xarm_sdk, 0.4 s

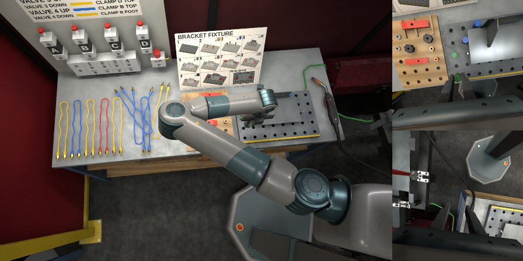R 486 -182 161, 0 0 -100, -34 94 0, 46. L 373 368 121, 0 0 -100, 33 -94 -1, 21. Base. Camera -40 532 1199, 29 6 -96, 24 -97 2
right.set_servo_cartesian([486.1, -181.9, 160.6, -179.7, 0.1, -160.0])
right.set_gripper_position(306)
left.set_servo_cartesian([373.1, 367.5, 120.7, -179.7, 0.1, 19.4])
left.set_gripper_position(140)
base.move(0.0, 0.0, 0.0)

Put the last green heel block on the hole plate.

right.set_servo_cartesian([486.2, -182.2, 160.6, -179.8, 0.1, -160.0])
left.set_servo_cartesian([435.7, 257.6, 121.5, -179.9, 0.1, 19.3])
left.set_gripper_position(1)
base.move(0.0, 0.1, 0.0)
